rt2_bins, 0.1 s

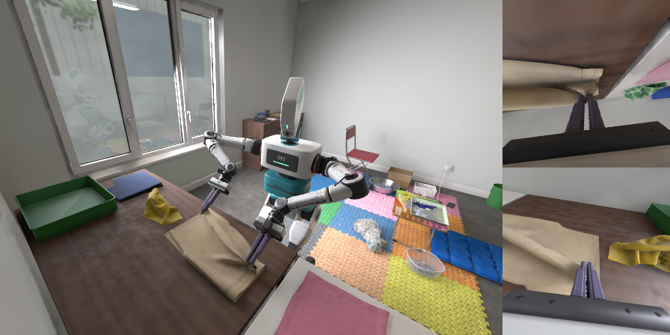R 537 -212 822, 81 1 -58, 1 -100 0, 3. L 642 179 819, 87 0 -50, 0 100 0, 9. Base. Camera 1122 527 1478, -73 -55 -41, -61 79 3

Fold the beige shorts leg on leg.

0 128 127 128 128 128 128 185 128 128 129 128 128 128 185 128 128 128
